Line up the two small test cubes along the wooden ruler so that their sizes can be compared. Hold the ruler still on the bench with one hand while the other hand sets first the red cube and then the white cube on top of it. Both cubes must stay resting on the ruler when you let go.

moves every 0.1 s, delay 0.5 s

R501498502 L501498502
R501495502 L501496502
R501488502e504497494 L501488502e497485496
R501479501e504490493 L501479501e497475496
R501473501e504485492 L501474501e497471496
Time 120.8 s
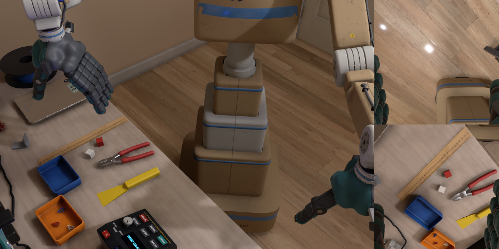C544 R418650439500600500600500491156t500404681i543593684m514593684r486593684l457593684e403613516 L592689366500600500400500509156t500597680i543407683m514407683r486407683l457407683e607634448

R501474502e504486492 L501476502e497473496
R501478502e504488493 L501478502e497474496
R501484502e505492494 L501484501e497475497
Re506498495 L501492502e496481497
hold
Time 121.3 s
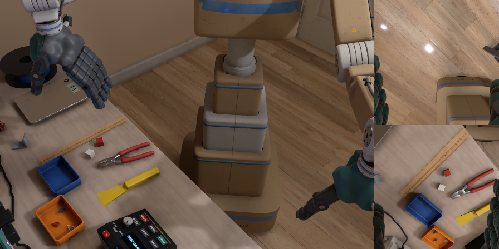C544 R418645439500600500600500491156t500404681i543593684m514593684r486593684l457593684e403608516 L591683366500600500400500509156t500597680i543407683m514407683r486407683l457407683e607630448

L501499502
hold
hold
R499501501499497500500 L493506509502503503500t500497500i500503500m500503500r500503500l500503500
R497507499499494500500 L485517517505505506500t500491500i500509500m500509500r500509500l500509500
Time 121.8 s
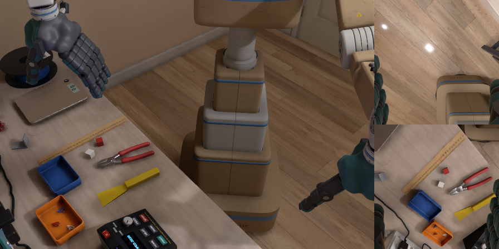C544 R418637439500600500600500491156t500404681i543593684m514593684r486593684l457593684e403600516 L592675366500600500400500509156t500597680i543407683m514407683r486407683l457407683e607619448

R496512498499492499500 L477525525507507509500t500488500i500512500m500512500r500512500l500512500
R495515498499490499500 L473527529508508511500t500489500i500511500m500511500r500511500l500511500
R494518498499488499500 L471528533509509512500t500490499i500511500m500511500r500511500l500511500
R494518498499488500500 L471526534509509513500t500490499i500511500m500511500r500511500l500511500
R494519499498488500500 L470524534509508513500t500490500i500511500m500511500r500511500l500511500
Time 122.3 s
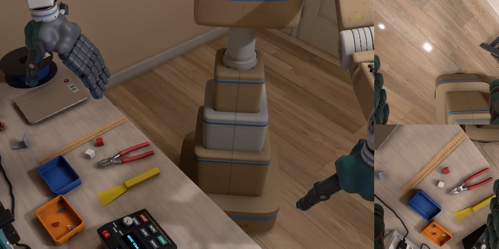C544 R417638439500600500600500494156t500404681i543593684m514593684r486593684l457593684e403600517 L589678368497600502401497511156t500595681i543409684m514409684r486409684l457409684e607620448

R494519500498488500500 L471522535509507513500t500489500i500511500m500511500r500511500l500511500
R493519501499488500500 L469520538509507514500t500489500i500511500m500511500r500511500l500511500
R494519501499488501500 L470519539508507515500t500489500i500511500m500511500r500511500l500511500
R494520501499488501500 L469516538508506516500t500489500i500511500m500511500r500511500l500511500
R494520502499488501500 L469514539508506516500t500489500i500511500m500511500r500511500l500511500
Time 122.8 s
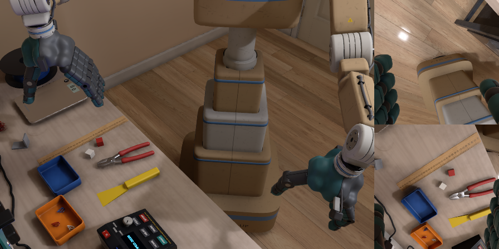C544 R414648437502600499599498514156t500404681i543593684m514593684r486593684l457593684e405606517 L574693384479596519407474524126t500579681i543427684m514427684r486427684l457427684e604626453

R493520503499488501500 L469512539508505516500t500489500i500511500m500511500r500511500l500511500
R493520504499488501500 L469510540508504516500t500489500i500512500m500512500r500512500l500512500
R494520504499488501500 L470507539507504517500t500489500i500512500m500512500r500512500l500512500
R494520505499488501500 L470505539507503518500t500489500i500512500m500512500r500512500l500512500
R493520506500488501500 L471502537507502517500t500489500i500513500m500513500r500513500l500513500
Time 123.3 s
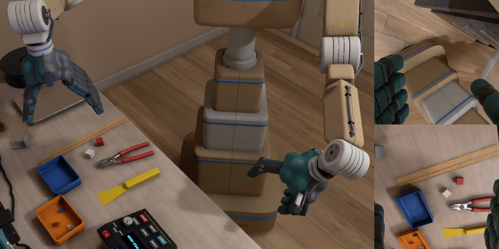C544 R410660437503600499593498537156t500404681i543593684m514593684r486593684l457593684e408612519 L556704403458583537421447530095t500565681i543443684m514443684r486443684l457443684e601633459

R494521506500488501500 L471500538507501517500t500488500i500512500m500512500r500512500l500512500
R494521506500488502500 L471498537507500518500t500488500i500506500m500506500r500506500l500506500
R494520508500488502500 L472497536507500518500t500487500i500504500m500504500r500504500l500504500
R495518508500489501500 L474494533506499517500t500497499i500503499m500503499r500503499l500503499
R495516507500490501500 L476492531506498517500t500492498i500505499m500505499r500505499l500505499
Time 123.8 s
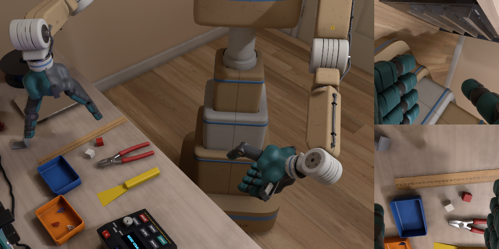C544 R405672439502600498582499558156t500404681i543593684m514593684r486593684l457593684e410617522 L538709424439561551444422526064t500551681i543461684m514461684r486461684l457461684e597638466

R497513507500492501500 L481493526505498514500t500495500i500501500m500501500r500501500l500501500
R498510506500494501500 L486493519504498510500t500494499i500501500m500501500r500501500l500501500
L493494511502498506500t500488497i500503499m500503499r500503499l500503499
Lt500499500i500498500m500498500r500498500l500498500
Lt500501501
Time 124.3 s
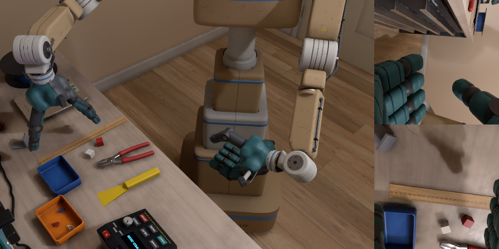C544 R402683441501600499568500573156t500404681i543593684m514593684r486593684l457593684e413622525 L523708440425535556469406517041t500538681i543470684m514470684r486470684l457470684e592643473

hold
R501498501 L501498501
hold
hold
R502496502
